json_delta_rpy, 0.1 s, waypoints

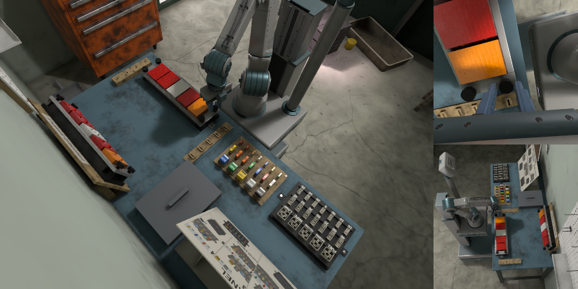R 276 -24 80, 0 0 -100, -99 15 0, 31. Base. Camera 713 376 873, -36 -30 -88, -71 70 5

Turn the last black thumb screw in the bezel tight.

{"arm": {"position": {"x": 0.3, "y": -0.2, "z": -0.4}, "rotation": {"roll": 0.0, "pitch": 0.1, "yaw": 43.6}}, "base": {"forward": 0.0, "left": -0.1, "turn_left": 0.0}}
